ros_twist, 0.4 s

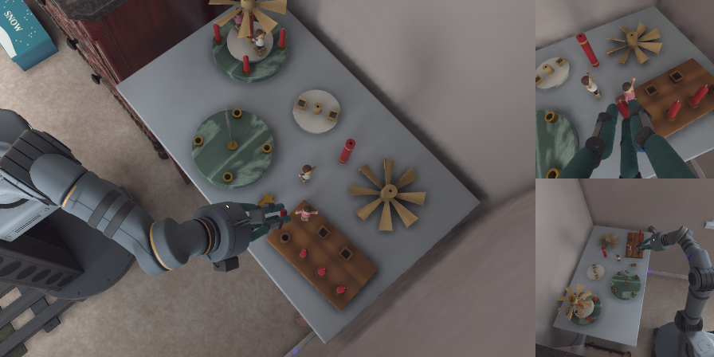R 479 -504 133, 71 -15 -69, 16 -92 37, 17. Camera 323 -652 1051, 20 23 -95, 77 -63 0

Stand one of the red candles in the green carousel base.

twist: {linear: {x: 0.105, y: 0.192, z: 0.009}, angular: {x: -0.01, y: 0.00, z: 0.25}}
gripper: {position: 0.011}
